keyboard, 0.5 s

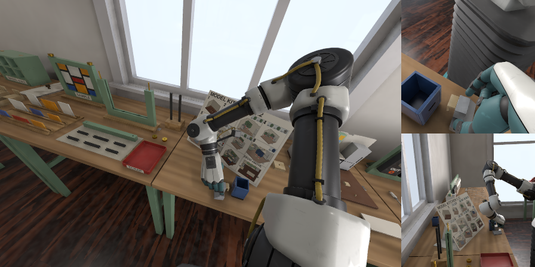R 138 451 281, 41 91 -2, -10 2 -100, 25, tips 15 19 124, 15 74 125, 6 44 74, -10 40 66, -21 39 59. Base. Head -45 30. Camera 503, 8 60 79, 99 -13 0

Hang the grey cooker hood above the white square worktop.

> a1 w1 x1
